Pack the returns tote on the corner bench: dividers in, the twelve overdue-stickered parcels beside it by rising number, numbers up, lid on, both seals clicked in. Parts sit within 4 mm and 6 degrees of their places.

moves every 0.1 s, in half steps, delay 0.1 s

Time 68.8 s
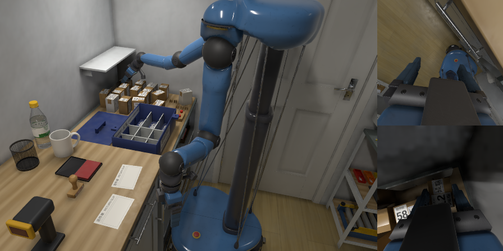C532 R402684678445581520533499594056e497620619 L496690404500600500462500593094e531654472

R500500500500500500497
hold
R500500500500500500497
hold
R500500500500500500497
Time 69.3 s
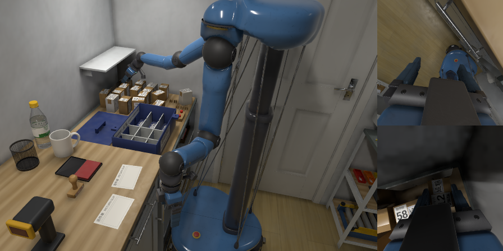C532 R402683678445581520533499594055e497620619 L496690404500600500462500593094e531654472

hold
R501492499500500500497
R504476499501500501500
R509460498504498504500
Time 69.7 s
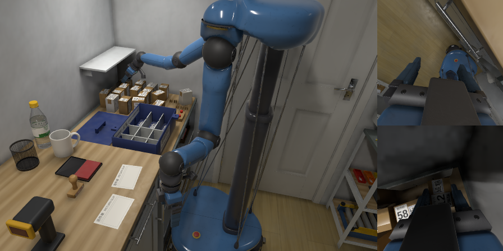C532 R402681677444581520533499594055e498622618 L496690404500600500462500593094e531654472

R516452494508496506500
R522450489509496508500
R525448486512496508500
R527446482514496509500
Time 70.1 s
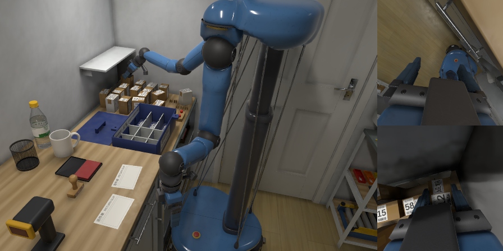C532 R406672676440577523531495595055e504628615 L496690404500600500462500593094e531654472

R527440476512498508500
R523438469510502505500
R518442460501508501500
R513452446492516497500
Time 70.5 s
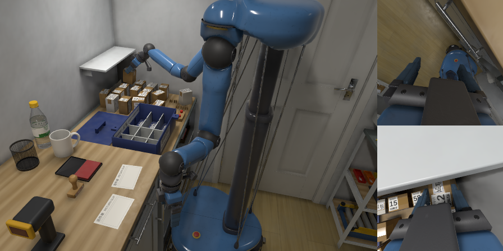C532 R412658669438572530532489594055e511637607 L496690404500600500462500593094e531654472

R510460427482526489500
R508468407478538485500
R506476393480548483500
R506486383481554485500
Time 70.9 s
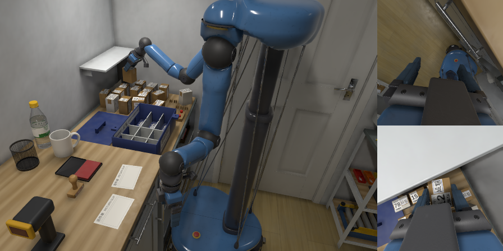C532 R414651653451581533552497586055e509638602 L496690404500600500462500593094e531654472

R504494381487556488500
R503498380492556491500
R502504378496556496500
R503510380497556497500
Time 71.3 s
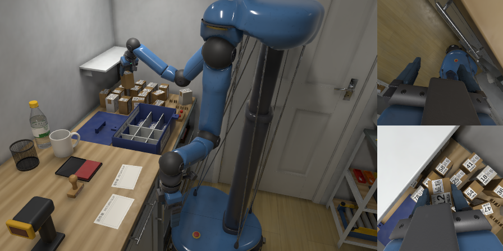C532 R415651627473587541582498557055e502636590 L496690404500600500462500593094e531654472

R504514381500556497500
R503516385503552500500
R504524393504548502500
R506530407504542502500
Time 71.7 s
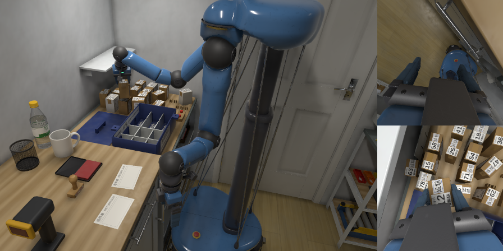C532 R416654601492586550598497520055e496633576 L496690404500600500462500593094e531654472

R507536430504534502500
R507546448504528502500
R510564459507526502500
R509568468510522502500
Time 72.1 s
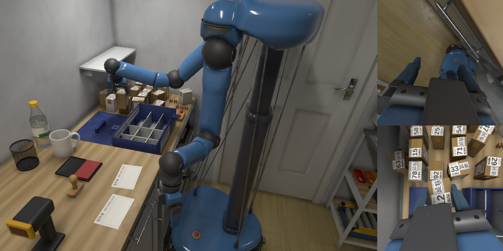C532 R418664587505584554600498495055e493629568 L496690404500600500462500593094e531654472

R508560479510514502500
R503544489505508503500
R503530495501504501500
R501516499500502500500
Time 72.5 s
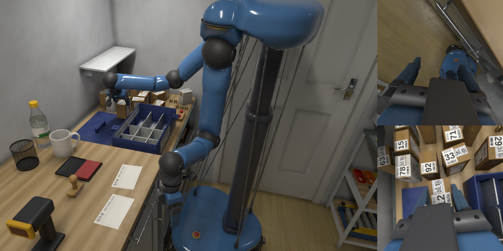C532 R419677582509581558599500484055e492628564 L496690404500600500462500593094e531654472

R500506500
hold
hold
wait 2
R501508499
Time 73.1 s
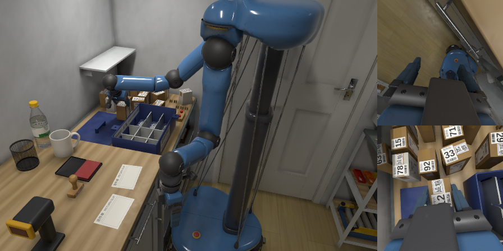C532 R419678582510581558599500484055e492628564 L496690404500600500462500593094e531654472

R503514497
R503514497
R501512499500500500509
hold
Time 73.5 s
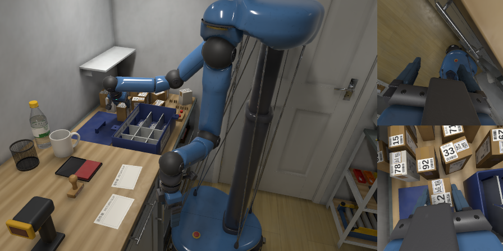C532 R419680582510581558599500484055e492628564 L496690404500600500462500593094e531654472

hold
hold
hold
hold
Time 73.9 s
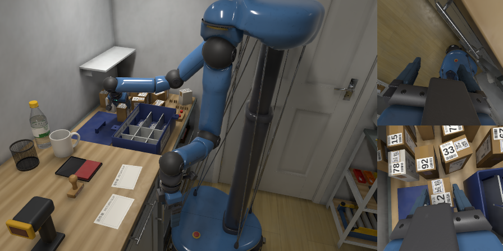C532 R419681582510581558599500484064e492628564 L496690404500600500462500593094e531654472

hold
hold
R498484489
R496468477
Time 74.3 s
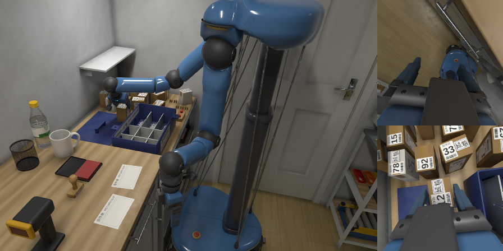C532 R419680581510581558599500484064e491628564 L496690404500600500462500593094e531654472

R494462478500502503500
R495462488498506507516
R496464511496512520500
R495470537492518534500
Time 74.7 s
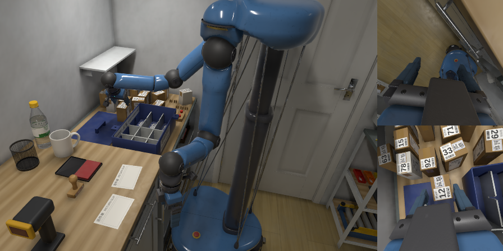C532 R418672578508582557598504481064e491627562 L496690404500600500462500593094e531654472

R496482568489526545500
R495492590484532551500
R494500602480536558500
R492504603475540562500
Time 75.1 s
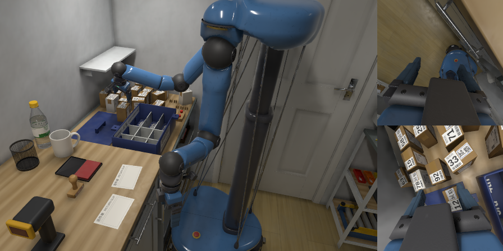C532 R416669597485587547581538455080e502638574 L496690404500600500462500593094e531654472

R494506602471542561500
R496506597467542562500
R497504596458544564500
R497502596449548566500
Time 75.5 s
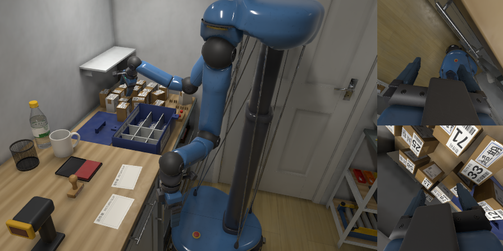C532 R415670616461585535544551426080e512643582 L496690404500600500462500593094e531654472

R500500596445546565500
R504500595444542560500
R506502591447534552500
R504506582455526540500
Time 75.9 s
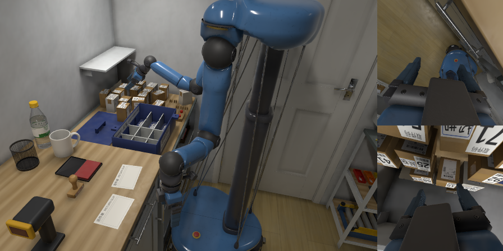C532 R416671637433571520496523403080e524647590 L496690404500600500462500593094e531654472

R499512568470516527500
R493516552482508516500
R489516533493504507500
R489514518
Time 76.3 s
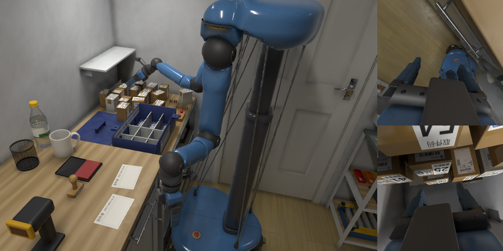C532 R415673651422562514483500401080e526647597 L496690404500600500462500593094e531654472

R493506507500500500500
R499500501
hold
hold
hold
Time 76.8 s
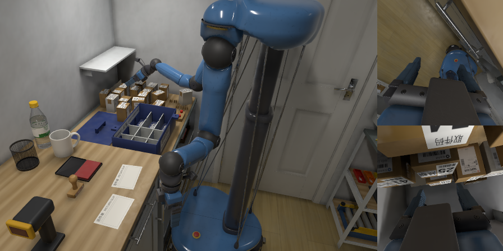C532 R414675653422561514483500402080e524646598 L496690404500600500462500593094e531654472

R493506501
R487508503
R487508503
R489506502
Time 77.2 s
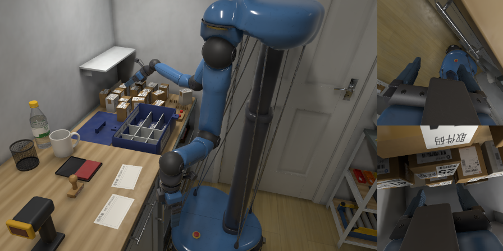C532 R412676653422562514483500402080e523645599 L496690404500600500462500593094e531654472

R493502501500498500500
R499500501
hold
hold
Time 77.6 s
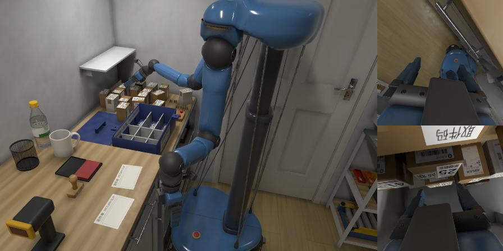C532 R411677653422562513484500401080e522645600 L496690404500600500462500593094e531654472

R491504502
R483510505
R480514504
R481514503
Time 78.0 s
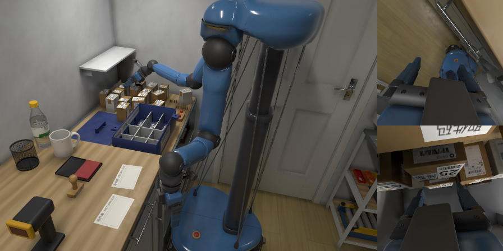C532 R408678654422562513484500401080e520644601 L496690404500600500462500593094e531654472

R486512502
R489508502
R490508501
R490508501501500499497
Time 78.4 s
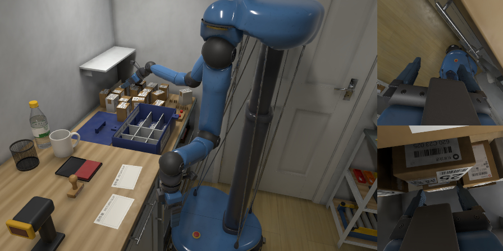C532 R405681655422562513484500401080e517642602 L496690404500600500462500593094e531654472

R493506501
R496502501
hold
R500498500500500500497
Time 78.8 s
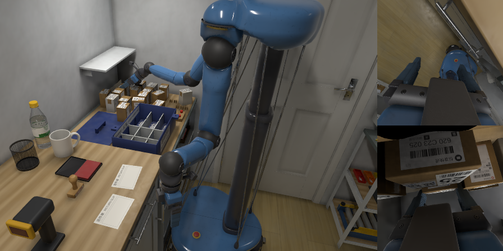C532 R404682655423562513484500401077e515641603 L496690404500600500462500593094e531654472

R500500500
R500500500500500500497
hold
R500500500500500500497
R500500500500500500497
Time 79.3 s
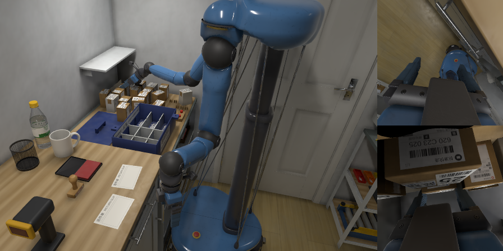C532 R404682655423562513484500401072e515641603 L496690404500600500462500593094e531654472

R500500500500500500497
hold
R500496500500500500497
R503478500500500503500
R505456503501500504500
R511434504501500504500
R515416502500500506500
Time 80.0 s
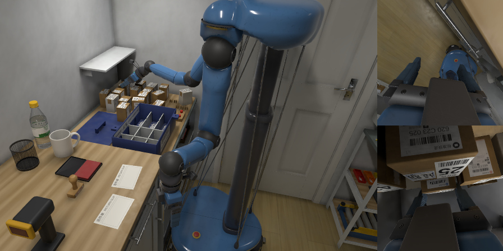C532 R404678655422561513484500401072e516642602 L496690404500600500462500593094e531654472

R524410503501500504500
R532416506
R545434506501500499500
R561452505500498497500
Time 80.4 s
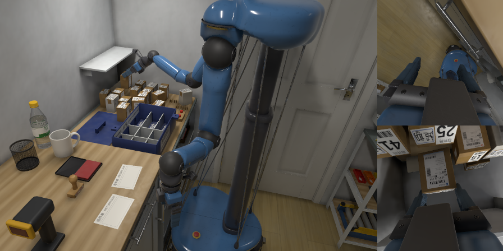C532 R409659656420559514483501401072e519643602 L496690404500600500462500593094e531654472

R587466508499498496500
R610474509499500496500
R624486510497500497500
R628494512
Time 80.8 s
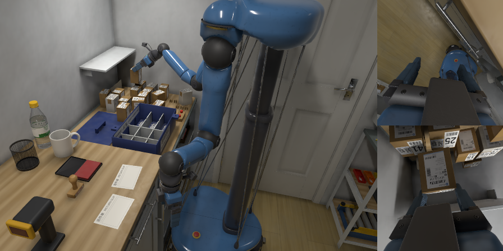C532 R431650658422561513484501401072e532648599 L496690404500600500462500593094e531654472

R625498512499500499500
R625502512
R627510510499500499500
R626516509499500496500
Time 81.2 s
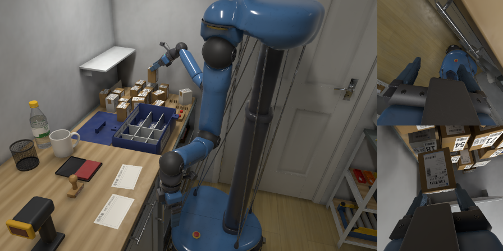C532 R455650660422562513484500401072e541651595 L496690404500600500462500593094e531654472

R611524508499500496500
R592532507500498494500
R566538505500498494500
R544544504
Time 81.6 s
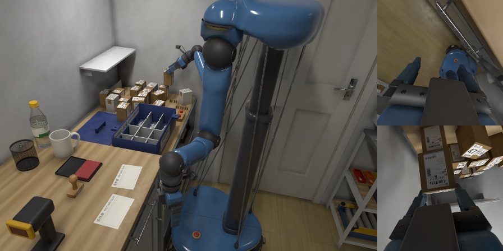C532 R480654661424564512484500401072e550653588 L496690404500600500462500593094e531654472

R527564506499500501500
R517582507500500506500
R508578506502502506500
R503562503501502504500
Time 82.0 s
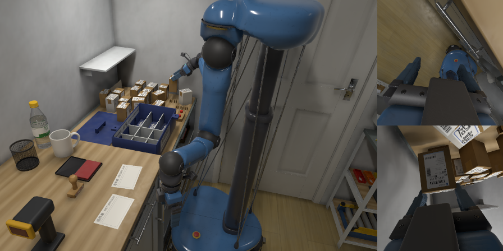C532 R486668663424563512485500401072e552653582 L496690404500600500462500593094e531654472

R499542501
R500526500
R500512500
hold
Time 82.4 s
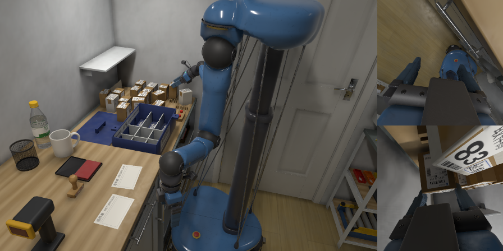C532 R486678663422562513484500401072e553654579 L496690404500600500462500593094e531654472

hold
hold
hold
R499508499
R497514500
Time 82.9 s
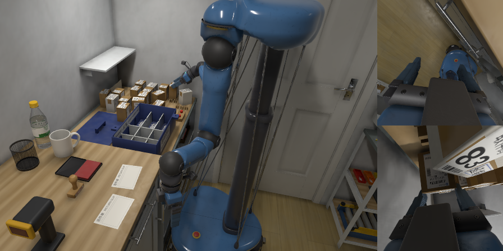C532 R487679663423562513484500401072e553654579 L496690404500600500462500593094e531654472

R497514500
R500512500501502501509
hold
R500500500500500500500
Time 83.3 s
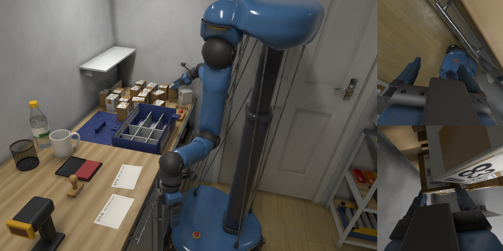C532 R486682663422561514483500401073e553654578 L496690404500600500462500593094e531654472

R500500500
hold
hold
hold
R500480500
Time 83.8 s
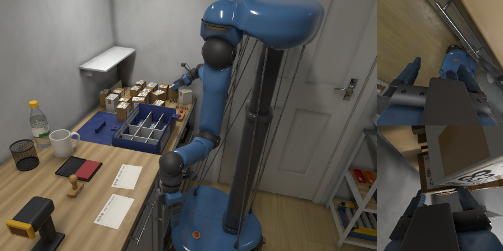C532 R486682663422562513483500401081e553654579 L496690404500600500462500593094e531654472

R497462500500500500460
R490456501504498499460
R477458501509492498460
R448462501517484493460
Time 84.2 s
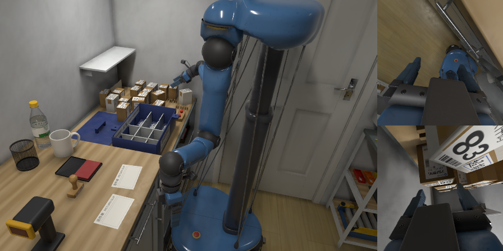C532 R485676663423562514484502401077e553654580 L496690404500600500462500593094e531654472

R419468502528476489473
R399476504535470488500
R386484505539466487500
R382490506542464487500
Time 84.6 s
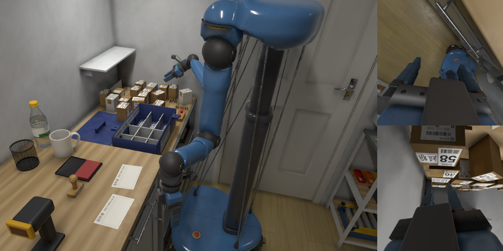C532 R466668664425565513505525403036e546652591 L496690404500600500462500593094e531654472

R382492506543464486500
R382494506543464486500
R383496507543462486500
R383498510543460486500
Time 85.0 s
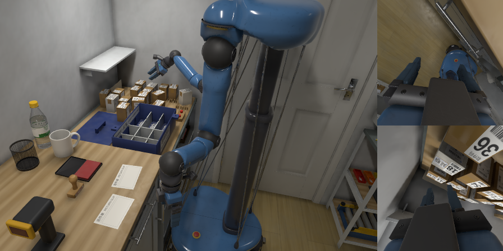C532 R443667665429569514530549418036e535649598 L496690404500600500462500593094e531654472

R383500510541460485500
R391508506538464485500
R401516505535466488500
R416528502529470488500
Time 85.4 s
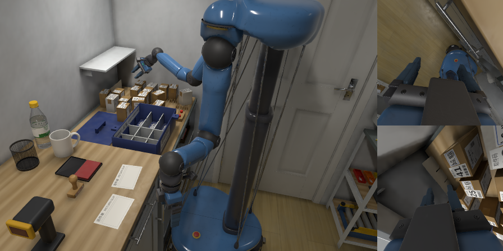C532 R417667666432572515557564449036e518640607 L496690404500600500462500593094e531654472

R431538500522474489500
R444542497516478491500
R452542497513482491500
R459542499510486494500
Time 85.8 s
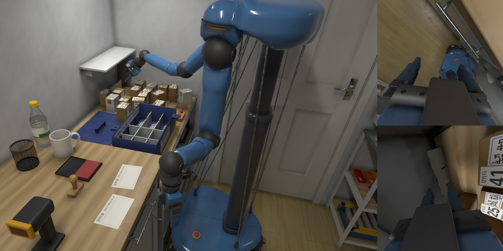C532 R399676666435575514571566476036e502628612 L496690404500600500462500593094e531654472

R466536501507490496500
R476530500503494497500
R484520500501498499500
R493510501
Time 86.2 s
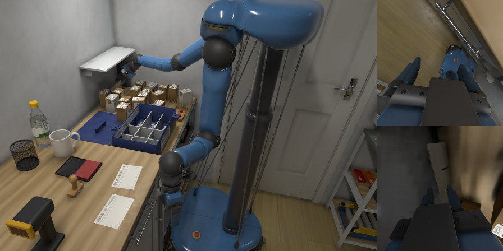C532 R393683666437576514574565484036e495621615 L496690404500600500462500593094e531654472

hold
hold
hold
hold
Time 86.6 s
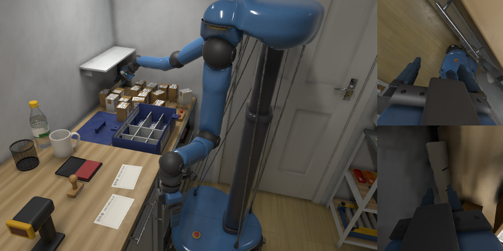C532 R392684666437576514575565484036e494619616 L496690404500600500462500593094e531654472

L500500500
L500504500
Re503516497 L500512500e500512500
R501498499e506530498 L500518500e500522500
R501498499e507536496 L500522500e500526500
